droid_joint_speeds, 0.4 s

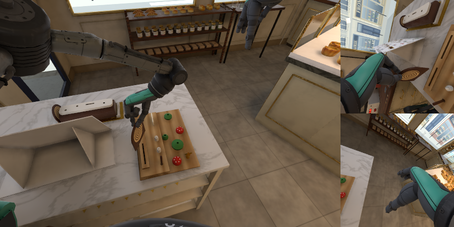R joints 94 38 -72 85 -116 85 -136, 589 -154 440, 0 0 -100, 100 0 0, 96, tips 15 -12 123, 21 106 124, 4 106 125, -13 107 122, -28 104 102. L joints 102 16 -124 84 102 -110 135, 397 166 213, -48 12 -87, -11 -99 -7, 0, tips 15 -40 125, 16 -55 126, 7 -44 67, -10 -40 59, -21 -40 54. Torso joints 427. Base. Camera 81 9 625, 67 8 -74, 12 -99 0

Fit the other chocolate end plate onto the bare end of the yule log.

[0.00, 0.00, 0.00, 0.00, 0.00, 0.00, 0.00, 0.00, 0.000, 0.000, 0.000, 0.000, 0.000, 0.000, 0.000, 0.000, 0.000, 0.000, 0.000, 0.000, 0.000, 0.000, 0.000, 0.31, 0.13, 0.02, 0.34, -0.36, 0.02, -0.56, 1.00, 0.000, 0.000, 0.000, 0.000, 0.000, 0.000, 0.000, -0.003, -0.008, 0.000, -0.002, -0.006, -0.001, -0.005, -0.010, 0.000, 0.000, 0.000, 0.000]
